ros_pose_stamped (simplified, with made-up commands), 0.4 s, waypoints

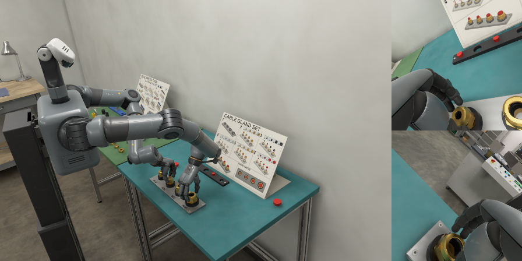R 465 -168 61, 0 0 -100, -92 -39 0, 49, tips 17 13 124, 26 79 125, 6 79 125, -13 40 66. L 427 11 61, 0 0 -100, -77 -64 0, 33, tips 16 -22 124, 26 -72 125, 6 -71 124, -13 -40 66. Base. Camera 68 -1247 959, 34 82 -45, 90 -42 -9
right_pose: {position: {x: 0.4651, y: -0.1679, z: 0.0614}, orientation: {x: -0.833, y: 0.554, z: 0.002, w: 0.001}}
right_gripper: {position: 0.0494}
right_thumb: {thumb_x: 0.0167, thumb_y: 0.0134, thumb_z: 0.1240}
right_index: {index_x: 0.0265, index_y: 0.0792, index_z: 0.1247}
right_middle: {middle_x: 0.0056, middle_y: 0.0794, middle_z: 0.1248}
right_ring: {ring_x: -0.0131, ring_y: 0.0401, ring_z: 0.0664}
left_pose: {position: {x: 0.4266, y: 0.0111, z: 0.0608}, orientation: {x: 0.905, y: -0.425, z: -0.001, w: 0.000}}
left_gripper: {position: 0.0330}
left_thumb: {thumb_x: 0.0164, thumb_y: -0.0221, thumb_z: 0.1237}
left_index: {index_x: 0.0258, index_y: -0.0717, index_z: 0.1248}
left_middle: {middle_x: 0.0056, middle_y: -0.0715, middle_z: 0.1243}
left_ring: {ring_x: -0.0131, ring_y: -0.0402, ring_z: 0.0664}
base: {forward: 0.0000, left: 0.0000, turn_left: 0.000}

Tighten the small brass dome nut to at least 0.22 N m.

right_pose: {position: {x: 0.4643, y: -0.1679, z: 0.0612}, orientation: {x: -0.832, y: 0.554, z: 0.002, w: 0.001}}
right_gripper: {position: 0.0427}
right_thumb: {thumb_x: 0.0167, thumb_y: 0.0174, thumb_z: 0.1240}
right_index: {index_x: 0.0265, index_y: 0.0752, index_z: 0.1247}
right_middle: {middle_x: 0.0056, middle_y: 0.0754, middle_z: 0.1248}
right_ring: {ring_x: -0.0133, ring_y: 0.0404, ring_z: 0.0658}
left_pose: {position: {x: 0.4272, y: 0.0110, z: 0.0602}, orientation: {x: 0.904, y: -0.427, z: -0.002, w: -0.002}}
left_gripper: {position: 0.0264}
left_thumb: {thumb_x: 0.0164, thumb_y: -0.0266, thumb_z: 0.1237}
left_index: {index_x: 0.0253, index_y: -0.0677, index_z: 0.1248}
left_middle: {middle_x: 0.0056, middle_y: -0.0680, middle_z: 0.1243}
left_ring: {ring_x: -0.0133, ring_y: -0.0403, ring_z: 0.0658}
